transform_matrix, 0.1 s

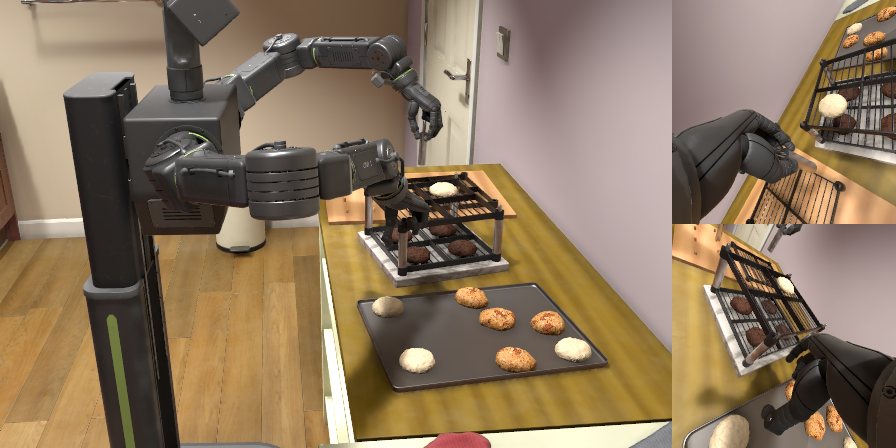R 448 -114 985, 1 1 -100, 70 71 1, 43, tips 12 1 100, 12 77 100, 5 37 62, -8 34 55, -18 32 50. L 529 264 1069, -1 0 -100, -91 42 1, 10, tips 13 -27 104, 20 -49 105, 4 -50 105, -8 -34 48, -18 -35 43. Camera 319 -1362 1551, 0 92 -39, 100 -1 -1
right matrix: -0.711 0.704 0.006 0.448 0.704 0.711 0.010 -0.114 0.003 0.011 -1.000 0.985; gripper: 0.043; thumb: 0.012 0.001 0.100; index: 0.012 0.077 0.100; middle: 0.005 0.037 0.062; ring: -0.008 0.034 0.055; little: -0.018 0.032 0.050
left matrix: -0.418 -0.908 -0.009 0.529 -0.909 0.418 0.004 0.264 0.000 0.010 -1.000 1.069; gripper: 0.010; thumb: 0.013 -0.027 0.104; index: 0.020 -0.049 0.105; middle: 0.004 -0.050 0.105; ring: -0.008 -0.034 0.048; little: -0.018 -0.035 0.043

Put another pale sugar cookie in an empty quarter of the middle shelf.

right matrix: -0.723 0.691 -0.002 0.430 0.691 0.723 -0.001 -0.151 0.001 -0.002 -1.000 0.934; index: 0.012 0.077 0.101; little: -0.018 0.032 0.049
left matrix: -0.465 -0.885 -0.001 0.573 -0.885 0.465 0.006 0.223 -0.005 0.004 -1.000 1.078; gripper: 0.000; thumb: 0.014 -0.040 0.100; index: 0.019 -0.044 0.104; middle: 0.004 -0.043 0.102; ring: -0.008 -0.035 0.048; little: -0.018 -0.036 0.043
